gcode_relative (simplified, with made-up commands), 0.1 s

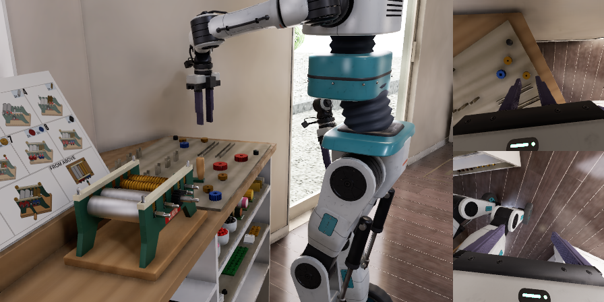R 164 -278 616, -30 14 -94, 4 -99 -16, 128. L 543 47 834, 0 0 -100, -9 -100 0, 39. Base. Camera -351 1224 1175, 54 -79 -30, -83 -56 -2

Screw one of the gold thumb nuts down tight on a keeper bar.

T2 G91 G1 X-0.2 Y2.3 Z-10.0
